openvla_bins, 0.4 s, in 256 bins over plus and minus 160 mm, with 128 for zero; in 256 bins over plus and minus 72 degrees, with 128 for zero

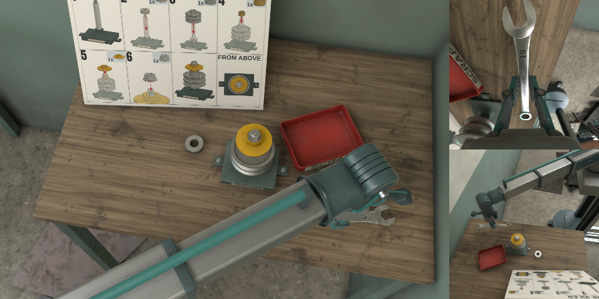R 222 132 970, 0 42 91, 2 91 -42, 19. Base. Camera 1008, 0 -42 -91

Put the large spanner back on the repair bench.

163 142 151 128 134 142 26 128 128 128
